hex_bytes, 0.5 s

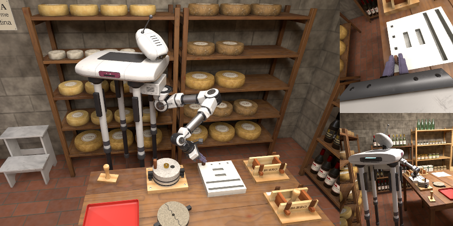R 210 870 981, 70 71 9, 13 1 -99, 12. Base. Camera 951, 1 50 87, 100 -1 0

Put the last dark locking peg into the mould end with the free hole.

8B581473A800800800FFF800800800
